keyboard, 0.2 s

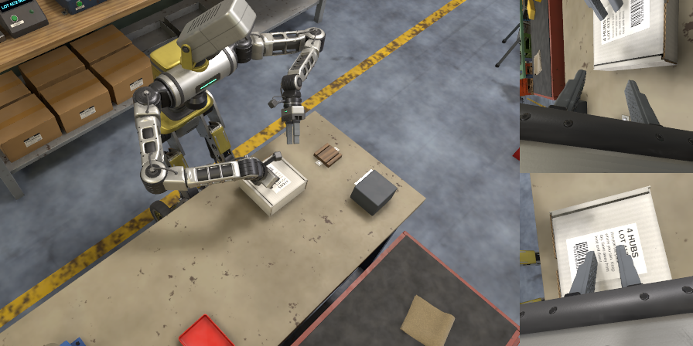R 155 1336 914, 46 78 42, 68 0 -74, 28. L 226 1288 1041, 8 60 -80, -24 78 57, 55. Base. Camera 1429, 7 82 57, 100 -8 0

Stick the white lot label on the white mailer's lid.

R> d1 f12 w2 L> d33 r7 w11 e3 z5
